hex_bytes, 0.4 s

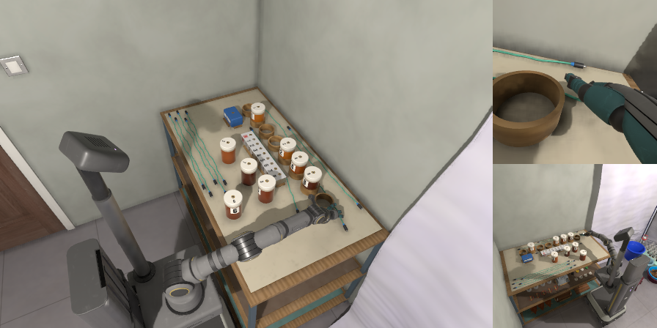R 363 1166 779, -5 88 47, 100 4 3, 19, tips 58 74 73, 26 100 97, 6 110 102. Base. Camera 1187, 0 73 68, 100 0 0

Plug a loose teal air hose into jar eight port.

6C96557808D5614676CE98008008008008008007F77EC810800800800
